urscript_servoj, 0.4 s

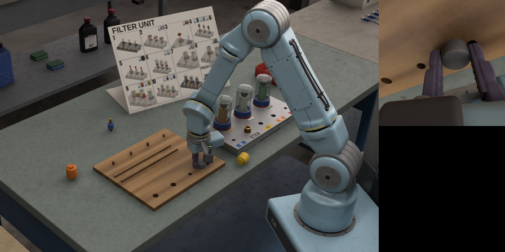R joints 46 29 2 128 -10 25 31, 341 -274 880, 1 -1 -100, -98 -21 0, 29. Torso joints 511. Base. Camera 802 1040 1918, -26 -80 -55, -96 29 4
servoj([0.8054, 0.5132, 0.0434, 2.2404, -0.1759, 0.4389, 0.5391])
rq_move(151)
set_torso([0.511])
set_base([0.000, 0.000, 0.0000])

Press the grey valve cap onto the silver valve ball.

servoj([0.8083, 0.5019, 0.0450, 2.2408, -0.1778, 0.4512, 0.5329])
rq_move(183)
set_base([0.000, 0.000, 0.0001])
